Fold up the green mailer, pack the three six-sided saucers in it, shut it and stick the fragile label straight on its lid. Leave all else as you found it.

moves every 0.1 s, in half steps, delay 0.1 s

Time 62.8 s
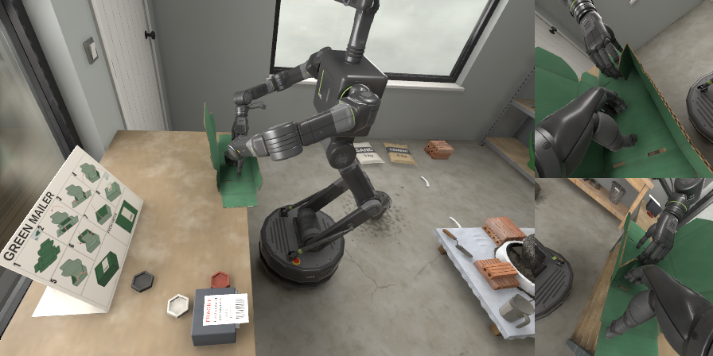C541 R494702543501600497494497400096t515488623i522606624m504607625r488607622l472605602e545649628 L491703491500600500524500403052t515487625i521420626m504420625r488419622l473417609e527611413

R478496584496520502500
R443496569496516500500
R417498554496512500500i499501500 Li500500499
R402498539
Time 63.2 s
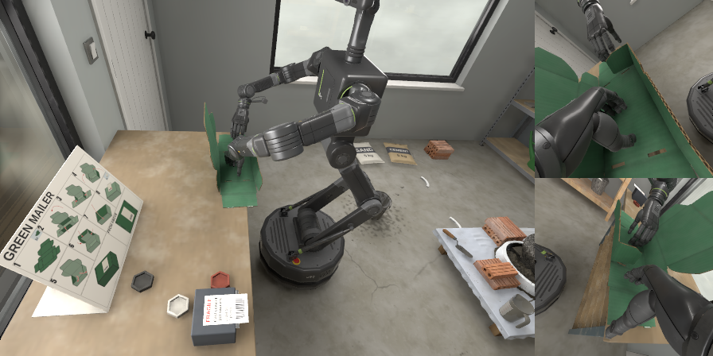C541 R487701559499600494481493402096t515488623i522605624m504607625r488607622l472605602e549645633 L491703491499600501524501403051t514486624i521420626m504420625r488419622l473417609e527611412

R400500526503502499500
R395498514508500498500
R395498503513498498500 Lt497494499
R417508497513496498500
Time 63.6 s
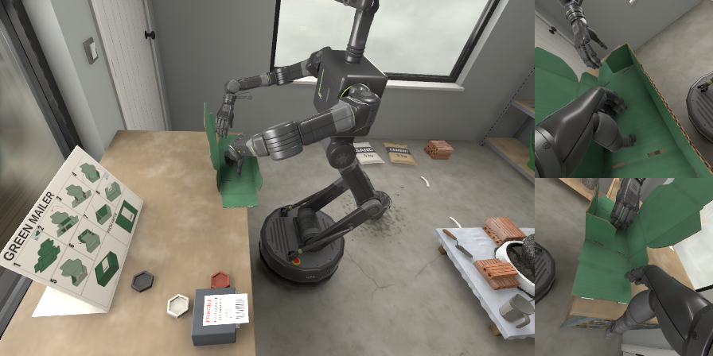C541 R466701565500600496479496402096t515488623i521606624m504607625r488607622l472605602e535647621 L491704491500600500524500403051t514486624i521420625m504420625r488419622l473417609e526610413

R463526497 Li500500501
R499532502503502502500 Lt497494500
R518518505501504503500e517500519 Lm499499501
R527508509502506501500m500499501e522496526
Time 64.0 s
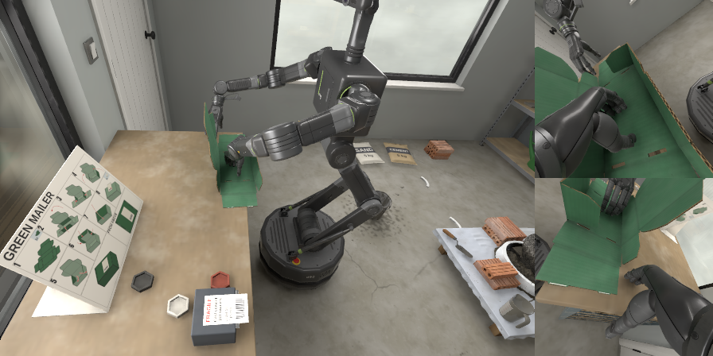C541 R459705565499600500479499402096t515488623i521606624m503608624r488607622l472605602e532647618 L491704491499600501524501403051t514486624i521420625m504420625r488419622l473417609e527611412

R530508508503506499500e525498525 Lt497495500
R531506506502506497500m502496502 Li501499500
R531506506502506497500m502495502 Lt498495500
R515496502502502497500m502494502
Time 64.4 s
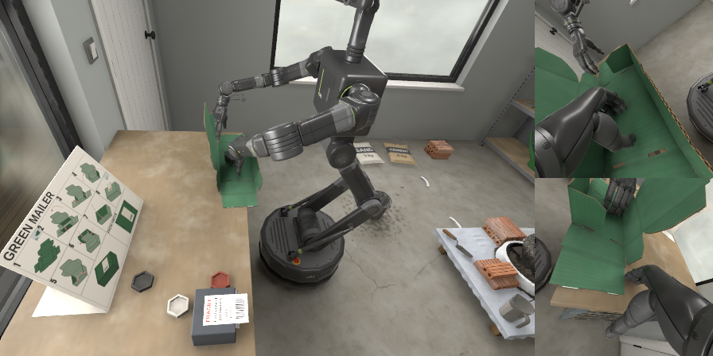C541 R464705566499600499475499403096t515488623i520606624m503610624r488607622l472605602e536647622 L491703491499600501524501403051t514486624i521420626m504420625r488419622l473417609e527611412

R485478494498498495500
R456470480495494493500i501499501m501496501 Lt498496500m500498500
R443478463494490490500m500501499
R453496448496484486500
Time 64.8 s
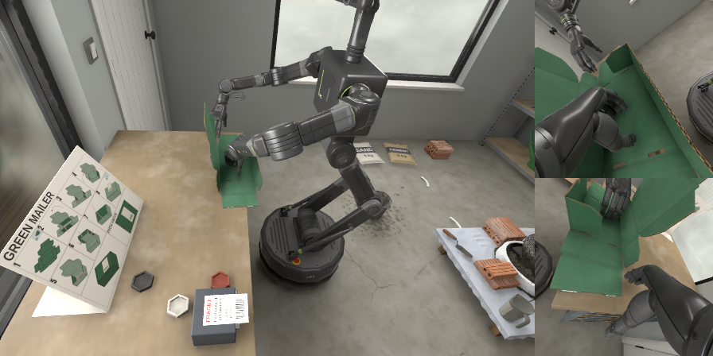C541 R462701565502600497476498403096t515488623i521606624m505604626r488607622l472605602e533646621 L491703491499600500524501403051t514486624i521420625m504420625r488419622l473417609e527611413

R475504438501480487500m499502499
R493506448503482490500 Lt498496501
R499504474 L504518498i499499500
R500502496503498499500m500501500
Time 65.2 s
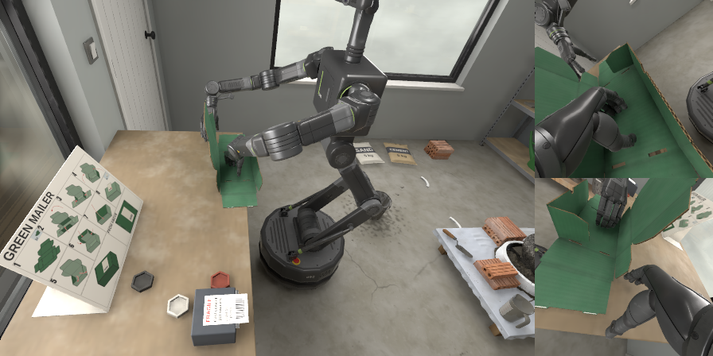C541 R456701553512599497489499401096t515488623i521604625m504606625r488607622l472605602e521645605 L490703491500600500524500403052t515486625i522420625m504419625r488419622l473417609e526610413

Lt498497500m500501500
hold
R516498495500496500500 Lm500501500
R546498492499488502500 Lt498497499m500501500
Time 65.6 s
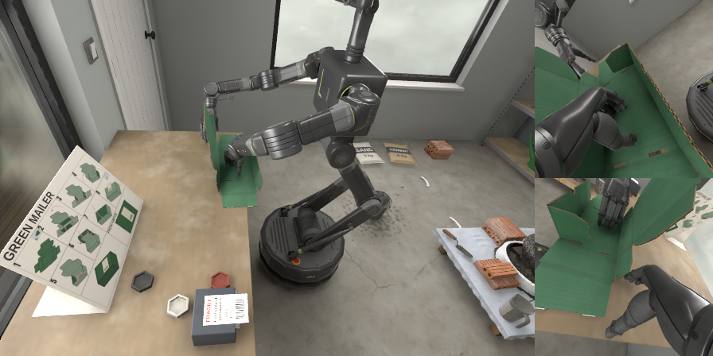C541 R456702553512599498489500401096t515488623i521604625m504606625r488607622l472605602e521646605 L490703491500600500524500403052t515486625i521420625m504419625r488419622l473417609e526610413

R569500488
R576500483500500504500 Li500501500m500502500
R574500471501512507500i500503499e551510556 Lt498497500
R569500459500518512500i501504499
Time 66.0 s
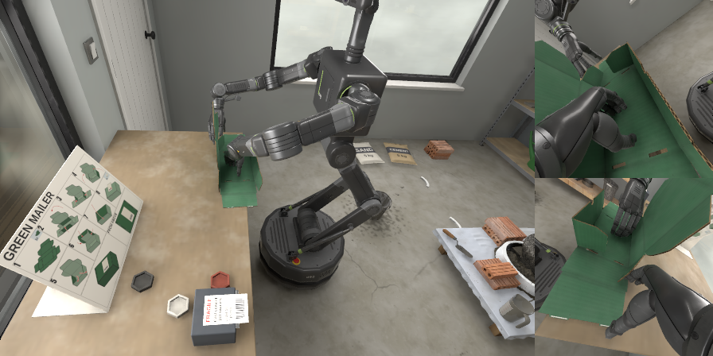C541 R470701550509600499492499400096t515488623i520603625m504606625r488607622l472605602e531649616 L490704491500600500524501403052t515487624i521420625m504419625r488419622l473417609e527611413

R561500449499522513500
R555498439499522513500i501503499 Li501500500
R546496432500520512500
R535496426502516508500i500501500
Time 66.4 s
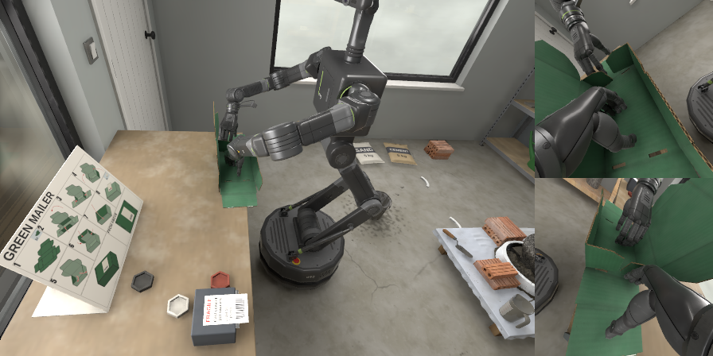C541 R482702540499600499477498403096t515488623i521606624m504605626r488607622l472605602e538651620 L490704491499600500524501403052t515487624i521420625m504420625r488419622l473417609e527611413

R515498424505512507500i500499500
R498500423507510508500
R488498440507508508500
R489498471 Lt498497501m501500501
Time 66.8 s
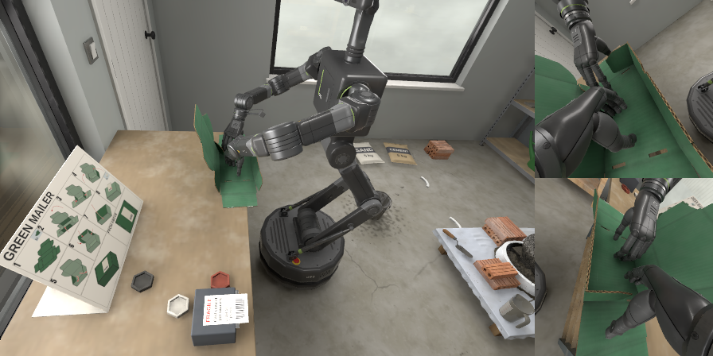C541 R484701524493600502468500405096t515488623i521606624m504606625r488607622l472604602e534656611 L490704491499600500524500403052t515487624i521420625m504420625r488419622l473417609e526611413

Rl499501500
hold
Li499500500
R500500500
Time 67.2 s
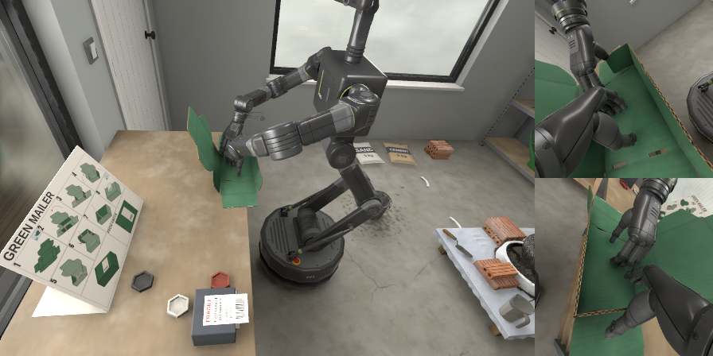C541 R483701522492600504467501406096t515488623i521606624m504606625r488607622l472604603e533657610 L490703491499600500524500403051t515486625i522420625m504420626r488419622l473417609e526610413

hold
Rr499500499 Lt498498500
hold
Lm500499500
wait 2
Rr500501500 Lt498499499m499499499
Lm499499500
R497500501
